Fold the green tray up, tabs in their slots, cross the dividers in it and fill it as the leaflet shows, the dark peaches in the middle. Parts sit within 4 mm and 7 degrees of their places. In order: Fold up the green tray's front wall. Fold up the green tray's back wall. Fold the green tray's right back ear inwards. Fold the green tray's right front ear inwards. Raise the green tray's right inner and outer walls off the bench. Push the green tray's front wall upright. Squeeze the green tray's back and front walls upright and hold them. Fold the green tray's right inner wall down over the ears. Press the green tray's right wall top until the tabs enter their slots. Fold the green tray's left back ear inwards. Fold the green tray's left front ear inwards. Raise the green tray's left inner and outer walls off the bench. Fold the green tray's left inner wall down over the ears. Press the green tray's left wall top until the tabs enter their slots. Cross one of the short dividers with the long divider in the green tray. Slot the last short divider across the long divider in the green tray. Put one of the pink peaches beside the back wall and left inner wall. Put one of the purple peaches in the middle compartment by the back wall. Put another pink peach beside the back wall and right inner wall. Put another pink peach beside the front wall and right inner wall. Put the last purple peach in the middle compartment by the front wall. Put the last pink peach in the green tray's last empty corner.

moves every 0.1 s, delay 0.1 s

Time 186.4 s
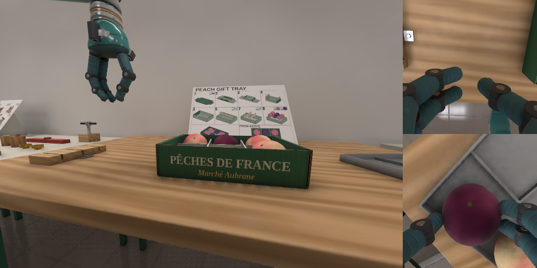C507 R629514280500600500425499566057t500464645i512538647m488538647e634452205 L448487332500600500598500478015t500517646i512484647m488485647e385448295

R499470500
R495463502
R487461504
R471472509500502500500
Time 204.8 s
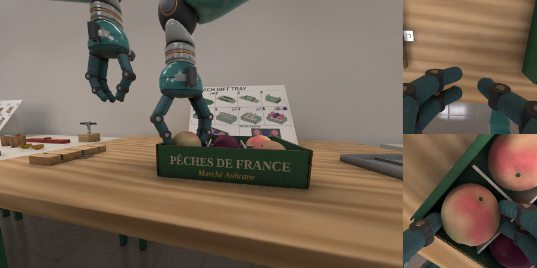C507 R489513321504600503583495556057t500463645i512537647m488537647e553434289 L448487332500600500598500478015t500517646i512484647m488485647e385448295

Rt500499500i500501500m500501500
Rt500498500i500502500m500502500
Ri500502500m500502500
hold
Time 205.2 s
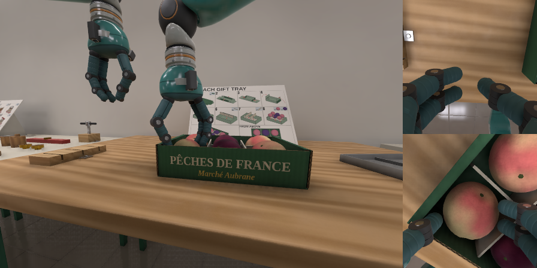C507 R489513321504600503583495556059t500462645i512538647m488538647e553435289 L448487332500600500598500478015t500517646i512484647m488485647e385448295

Ri500501500
Rt500498500
hold
R500499500
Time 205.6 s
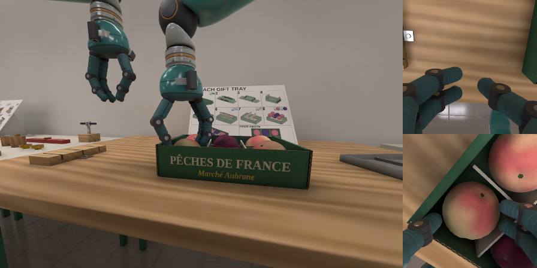C507 R489513321504600503583495556060t500461645i512539647m488539647e553435289 L448487332500600500598500478015t500517646i512484647m488485647e385448295

R500494500t500498500e499494497
R501485500t500494500i500504500m500504500
R501470498t500488500i500509500m500509500
R500457495t500490500
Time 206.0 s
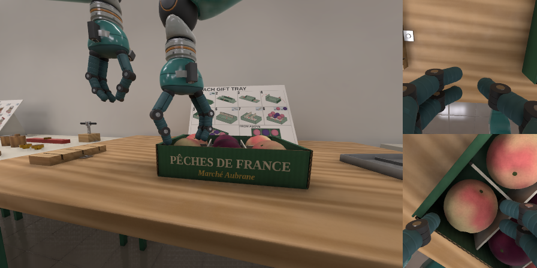C507 R490509321504600503583495556065t500458645i512540647m488540647e553433288 L448487332500600500598500478015t500517646i512484647m488485647e385448295

R498453488t500495500
R496454482e503483490
R495455479e503490494
R495459479e502493495
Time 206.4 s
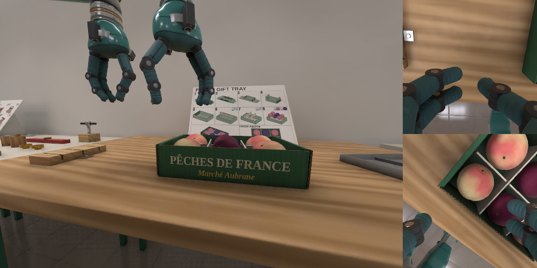C507 R488486314504600504583495556080t500451645i512547647m488547647e556424283 L448487332500600500598500478015t500517646i512484647m488485647e385448295

R497475487
R499492496499499500500
hold
hold
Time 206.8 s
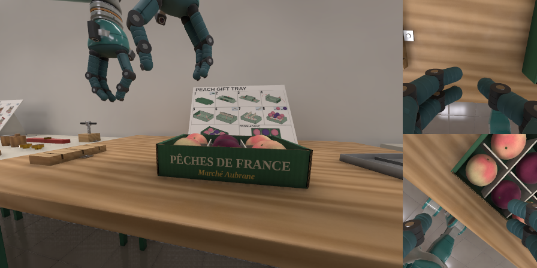C507 R487479310504600503582495556080t500451645i512547647m488548647e556422282 L448487332500600500598500478015t500517646i512484647m488485647e385448295

hold
hold
R500501500
hold
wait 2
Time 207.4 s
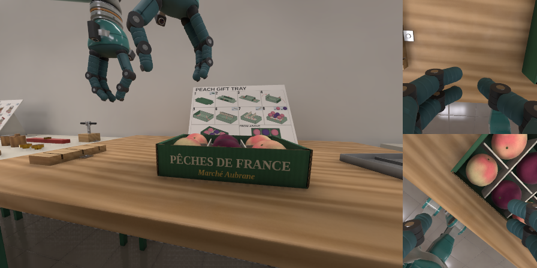C507 R487479310504600503582495556080t500451645i512547647m488548647e556422282 L448487332500600500598500478015t500517646i512484647m488485647e385448295

hold
hold
hold
hold
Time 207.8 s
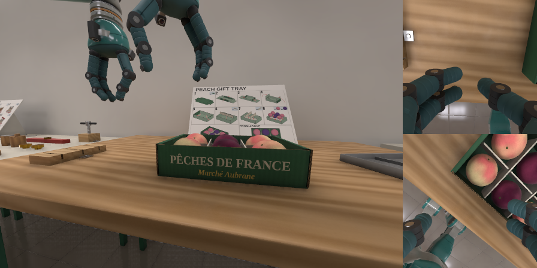C507 R487479310504600503582495556080t500451645i512547647m488548647e556422282 L448487332500600500598500478015t500517646i512484647m488485647e385448295

hold
hold
hold
hold
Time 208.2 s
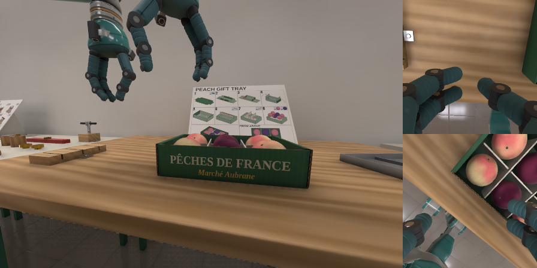C507 R487479310504600503582495556080t500451645i512547647m488548647e556422282 L448487332500600500598500478015t500517646i512484647m488485647e385448295

done
